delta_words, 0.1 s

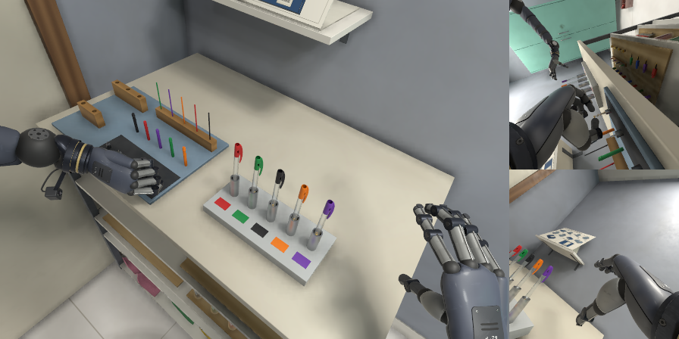R 258 372 215, -7 43 90, -3 -90 42, 96, tips 15 -12 123, 21 106 124, 4 106 125, -13 107 122, -28 104 102. L -171 509 452, 67 43 61, -67 0 74, 5, tips 17 -32 106, 18 -62 107, 6 -44 74, -10 -40 66, -21 -39 59. Base. Camera 553, 6 72 69, 100 -8 0

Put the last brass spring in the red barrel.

Rt500500500i500500500r500500500l500500500 L down 4 open 1t500500500i500500500m500500500r500500500l500500500 B500500500
